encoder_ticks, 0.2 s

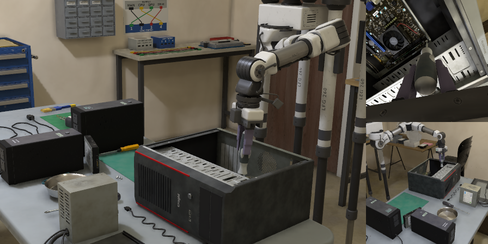R joints -73 109 105 85 69 73 -164, 745 302 237, 7 0 -100, 40 92 2, 31. Torso joints 675. Base. Camera 1837 1256 731, -64 -71 -28, -75 67 1
1222,3292,3245,3017,2836,2884,182,31,675,0,0,2048

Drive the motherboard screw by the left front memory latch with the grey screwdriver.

1226,3287,3249,3016,2842,2881,191,22,675,0,0,2048
